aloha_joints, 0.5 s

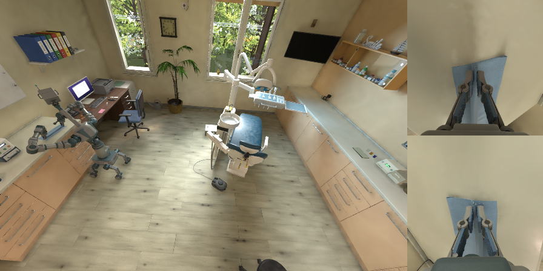R joints 152 32 -93 121 -76 92 6, 464 -91 929, 41 -7 -91, -90 14 -42, 7. L joints 149 53 -94 123 -80 86 -29, 498 185 926, 43 -7 -90, 89 -15 44, 6. Torso joints 101. Base. Camera -1644 1514 2419, 0 -74 -68, -100 -5 6
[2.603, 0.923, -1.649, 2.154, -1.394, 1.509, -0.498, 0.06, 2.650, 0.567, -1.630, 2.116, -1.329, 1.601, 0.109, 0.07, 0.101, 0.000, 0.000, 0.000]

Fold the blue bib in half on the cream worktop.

[2.585, 0.851, -1.650, 2.009, -1.264, 1.604, -0.575, 0.47, 2.602, 0.572, -1.610, 2.000, -1.213, 1.629, 0.010, 0.49, 0.101, 0.000, 0.000, 0.000]
